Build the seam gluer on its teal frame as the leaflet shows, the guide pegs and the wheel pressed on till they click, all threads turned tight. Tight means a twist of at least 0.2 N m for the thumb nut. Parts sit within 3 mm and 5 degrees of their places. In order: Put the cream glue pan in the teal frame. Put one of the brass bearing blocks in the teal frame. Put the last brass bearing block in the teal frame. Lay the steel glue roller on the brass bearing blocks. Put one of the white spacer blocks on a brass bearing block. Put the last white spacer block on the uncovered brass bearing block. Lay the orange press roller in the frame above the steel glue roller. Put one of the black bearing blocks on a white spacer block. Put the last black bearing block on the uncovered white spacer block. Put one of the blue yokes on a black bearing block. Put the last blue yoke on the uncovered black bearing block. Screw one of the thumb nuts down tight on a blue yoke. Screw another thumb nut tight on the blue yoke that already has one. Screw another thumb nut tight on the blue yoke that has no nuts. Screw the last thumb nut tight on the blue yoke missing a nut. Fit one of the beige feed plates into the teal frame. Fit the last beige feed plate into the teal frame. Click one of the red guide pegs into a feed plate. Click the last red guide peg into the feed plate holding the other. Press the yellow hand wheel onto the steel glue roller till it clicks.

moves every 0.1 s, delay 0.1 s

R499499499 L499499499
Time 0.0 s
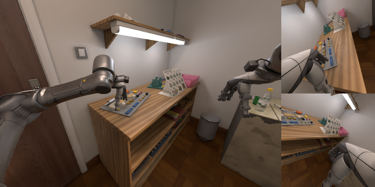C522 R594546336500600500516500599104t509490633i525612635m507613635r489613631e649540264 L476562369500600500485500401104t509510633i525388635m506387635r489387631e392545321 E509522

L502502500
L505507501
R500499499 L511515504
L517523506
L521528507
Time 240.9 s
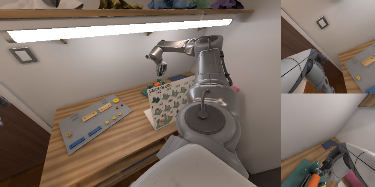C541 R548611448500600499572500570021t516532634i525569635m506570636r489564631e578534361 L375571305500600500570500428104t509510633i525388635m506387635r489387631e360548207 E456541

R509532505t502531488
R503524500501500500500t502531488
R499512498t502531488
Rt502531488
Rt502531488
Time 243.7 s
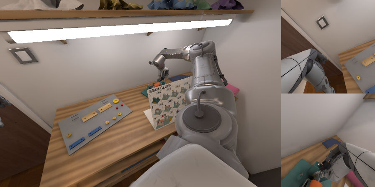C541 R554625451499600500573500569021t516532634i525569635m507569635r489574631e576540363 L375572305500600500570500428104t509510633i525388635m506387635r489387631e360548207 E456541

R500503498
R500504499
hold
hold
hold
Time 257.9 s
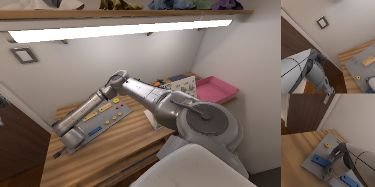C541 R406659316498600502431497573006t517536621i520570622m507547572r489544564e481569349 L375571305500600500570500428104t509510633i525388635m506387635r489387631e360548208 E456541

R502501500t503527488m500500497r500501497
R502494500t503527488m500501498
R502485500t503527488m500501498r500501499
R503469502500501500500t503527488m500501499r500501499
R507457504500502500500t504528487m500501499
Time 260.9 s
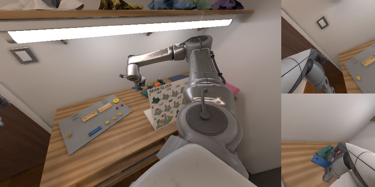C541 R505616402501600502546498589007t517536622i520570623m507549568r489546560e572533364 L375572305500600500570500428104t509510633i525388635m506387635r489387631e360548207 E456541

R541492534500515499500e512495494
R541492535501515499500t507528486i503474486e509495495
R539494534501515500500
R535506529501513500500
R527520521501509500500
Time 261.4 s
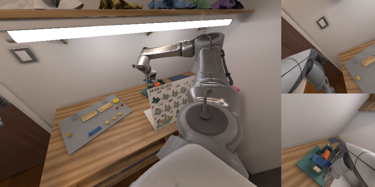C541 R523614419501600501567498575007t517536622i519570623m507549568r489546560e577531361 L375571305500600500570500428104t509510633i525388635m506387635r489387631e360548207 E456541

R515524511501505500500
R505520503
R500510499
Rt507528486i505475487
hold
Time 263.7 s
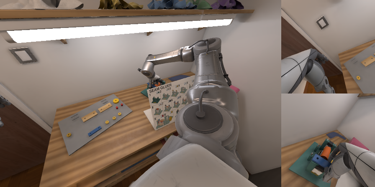C541 R529628422495600502574503568007t517536622i518570623m507549568r489546560e579536361 L375571305500600500570500428104t509510633i525388635m506387635r489387631e360548207 E456541

R500501498
R500500498
hold
hold
R500502498
R500505498
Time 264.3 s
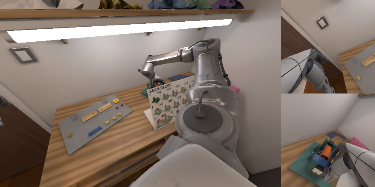C541 R529628422495600502574503568007t517536622i518570623m507549568r489546560e578536361 L375571305500600500570500428104t509510633i525388635m506387635r489387631e360548207 E456541

R500504499
hold
hold
R500498498
Rt505522490i503480492
Rt502508497i501493498
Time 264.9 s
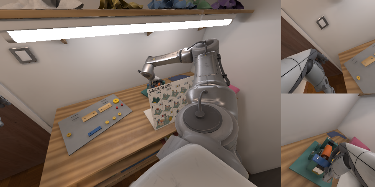C541 R529630422495600502574503568007t517536622i518570623m507549568r489546560e578537362 L375571305500600500570500428104t509510633i525388635m506387635r489387631e360548207 E456541

Rt500499500i500499500
Ri500500499
Rt500499500i500501500
Rt500499500
Rt500497500i500502500
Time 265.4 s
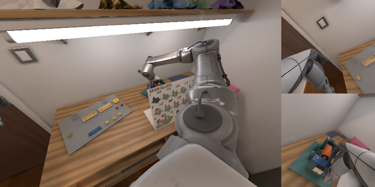C541 R529630422495600502574503568010t517534622i518572623m507549568r489546560e578537362 L375571305500600500570500428104t509510633i525388635m506387635r489387631e360548207 E456541

Rt499496499i499503499
Rt500498499
Rt500497500i500501500m500499504r500499504
Rt499497501i500499501m500498507r500497506
Rm500498508r500497507
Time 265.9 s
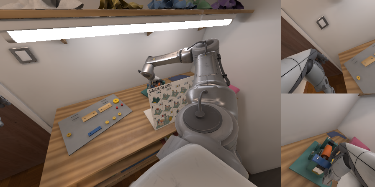C541 R529630422495600502574503568015t516530622i517575623m507547572r489545564e578537362 L375571305500600500570500428104t509510633i525388635m506387635r489387631e360548207 E456541

Ri500498500m500500507r500499506
Ri500499500m500500505r500500505
hold
R500497498m500500502
R500490498
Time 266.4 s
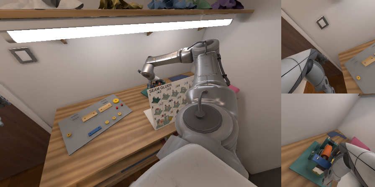C541 R529630421495600502574503568016t516528622i517574624m507547579r489543571e578537362 L375571305500600500570500428104t509510633i525388635m506387635r489387631e360548207 E456541

R498481497500499500500r500500501
R490473490500495500500
R480470481501490499500
R468481472501485499500
R460495466501482499500
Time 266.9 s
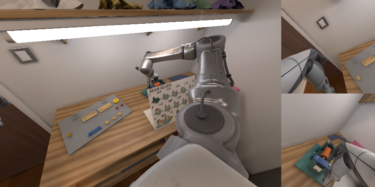C541 R522619415495600502564501577016t516528622i517574624m507547580r489543572e580532360 L375571305500600500570500428104t509510633i525388635m506387635r489387631e360548207 E456541

R456505463500480499500e483502508
R456506463500480499500e481502509
R457506463500480500500e480504509
R457505462500480500500
R457505463500480500500
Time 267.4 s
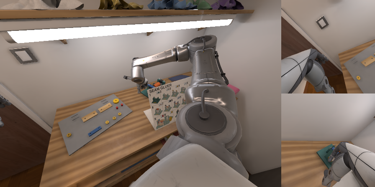C541 R499622396496600501533500594016t516528622i517574624m507547580r489543572e571534364 L375571305500600500570500428104t509510633i525388635m506387635r489387631e360548207 E456541

R456505463501480500500
R457506463501481500500
R457506462500481499500
R457506462500480499500
R457506463500480500500e463507507
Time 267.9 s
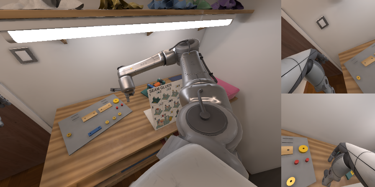C541 R477626377498600501498499600016t516528622i517574624m507547580r489543572e556539369 L375571305500600500570500428104t509510633i525388635m506387635r489387631e360548207 E456541

R457506463501480500500
R457505463501480500500
R457505462500480500500
R457505463500480500500
R458506463500480500500
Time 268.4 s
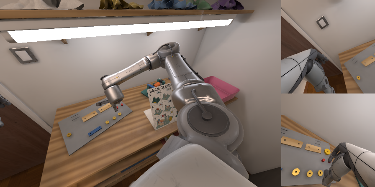C541 R454629358498600502462498593016t516528622i517574624m507547580r489543572e535543371 L375571305500600500570500428104t509510633i525388635m506387635r489387631e360548207 E456541

R458507463500480500500
R459512464501481500500
R461519467501482500500
R470530474500485500500
R480538482500490500500
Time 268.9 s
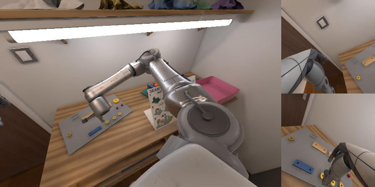C541 R434638341499600502435498576016t516528622i517574624m507547580r489543572e515551368 L375571305500600500570500428104t509510633i525388635m506387635r489387631e361548208 E456541

R491535490500495501500
R497525496
R501513500
hold
hold
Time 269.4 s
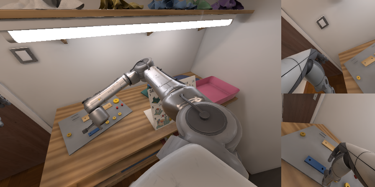C541 R431650339498600502431497572016t516528622i517574624m507547580r489543572e511559366 L376571305500600500570500428104t509510633i525388635m506387635r489387631e360548207 E456541

hold
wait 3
R502500501
hold
hold
hold
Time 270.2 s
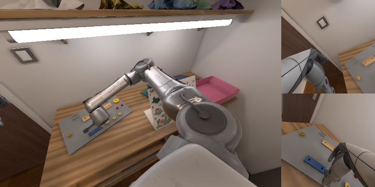C541 R431650339498600502431497573016t516528622i517574624m507547580r489543572e512559367 L375571305500600500570500428104t509510633i525388635m506387635r489387631e360548207 E456541

R496504495t500498500i500502500
R491509490
R490515489
R493519492
R497518495
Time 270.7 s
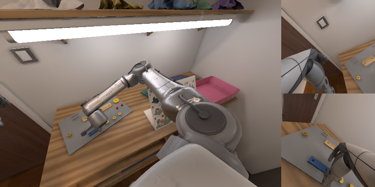C541 R428653336498600502431497573018t516527622i517575624m507547580r489543572e508563365 L375571305500600500570500428104t509510633i525388635m506387635r489387631e361548207 E456541

R500514498
R501507499
hold
hold
hold
